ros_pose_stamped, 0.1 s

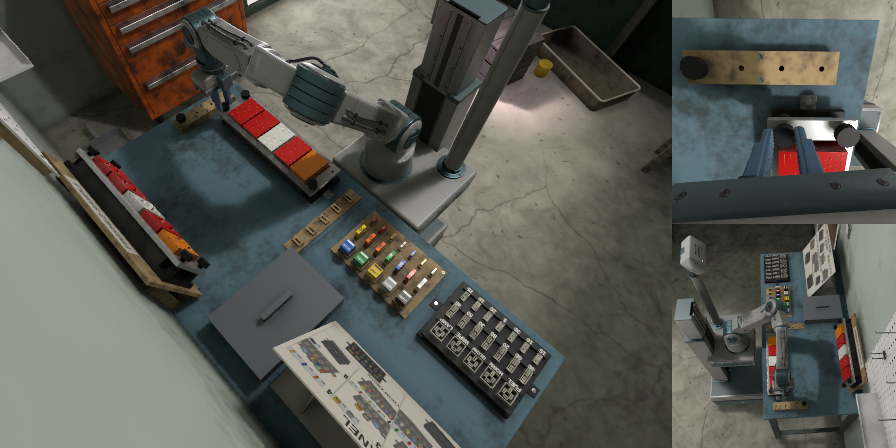R 350 -381 78, 0 0 -100, -99 -11 0, 23. Base. Camera 713 377 873, -36 -30 -88, -71 70 5
pose: {position: {x: 0.3499, y: -0.3808, z: 0.0776}, orientation: {x: -0.744, y: 0.668, z: 0.001, w: 0.001}}
gripper: {position: 0.0232}
base: {forward: 0.0000, left: 0.0000, turn_left: 0.000}

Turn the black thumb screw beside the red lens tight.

pose: {position: {x: 0.3499, y: -0.3808, z: 0.0789}, orientation: {x: -0.779, y: 0.626, z: 0.001, w: 0.001}}
gripper: {position: 0.0116}
base: {forward: 0.0001, left: 0.0000, turn_left: 0.000}
